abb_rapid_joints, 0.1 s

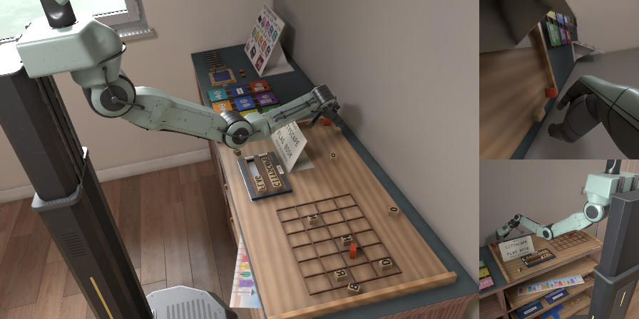R joints -17 47 48 38 -58 -105, 834 331 919, 63 9 -77, -14 99 0, 21, tips 20 28 149, 20 84 150, 8 53 89, -13 48 79. Torso joints 644. Base. Camera 280 -1024 1802, 9 81 -58, 98 -19 -12
MoveAbsJ [-16.6,47.4,48.3,37.6,-57.9,-104.8], vmax, fine, tool0;
g_MoveTo 21.4;
Set_thumb [19.9,28.0,148.8];
Set_index [19.8,84.5,149.9];
Set_middle [8.4,52.6,89.0];
Set_ring [-13.5,48.4,79.4];
Set_torso [643.8];
Set_base [0.0,0.0,0.0];

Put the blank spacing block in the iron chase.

MoveAbsJ [-16.6,47.5,45.9,38.9,-56.0,-107.2], vmax, fine, tool0;
g_MoveTo 21.5;
Set_thumb [19.8,28.2,148.7];
Set_index [19.7,84.1,149.8];
Set_middle [8.3,53.0,88.7];
Set_ring [-13.5,48.6,78.7];
